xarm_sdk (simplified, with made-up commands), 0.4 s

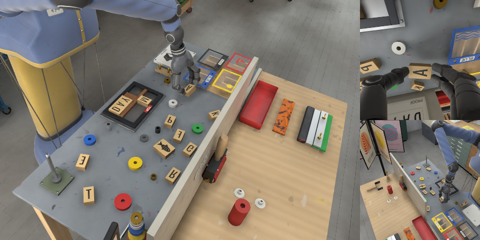R 723 139 93, 29 14 -95, 4 99 16, 51, tips 0 -37 176, 15 37 178, -15 37 178. Base. Camera 1172 -743 938, -32 60 -73, 82 56 11
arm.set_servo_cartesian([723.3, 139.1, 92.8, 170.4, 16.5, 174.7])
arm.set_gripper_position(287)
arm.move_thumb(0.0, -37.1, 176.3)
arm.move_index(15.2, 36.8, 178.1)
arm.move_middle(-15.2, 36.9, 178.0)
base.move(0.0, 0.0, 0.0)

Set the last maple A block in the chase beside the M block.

arm.set_servo_cartesian([680.5, 107.4, 90.1, 181.8, 18.4, 207.5])
arm.set_gripper_position(204)
arm.move_thumb(0.0, -28.6, 174.3)
arm.move_index(15.2, 30.6, 176.4)
arm.move_middle(-15.2, 30.1, 176.6)
base.move(0.0, -0.1, 0.0)
